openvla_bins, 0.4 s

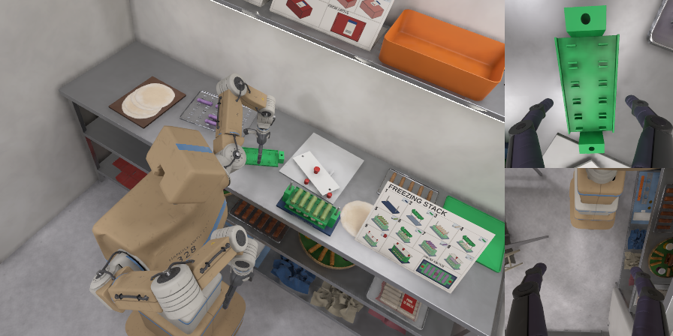R -43 376 1200, -9 62 78, 53 -63 57, 126, tips 0 -74 146, 0 74 147. L 33 -81 1821, -10 62 78, 4 -78 63, 112, tips 0 65 146, 0 -64 146. Base. Camera 1414, 9 -62 -78

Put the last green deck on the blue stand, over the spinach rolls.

128 128 128 128 128 128 255 128 128 128 128 128 128 126 142 146 128 128 128 228 128 128 128 128 128 128 128 128 128
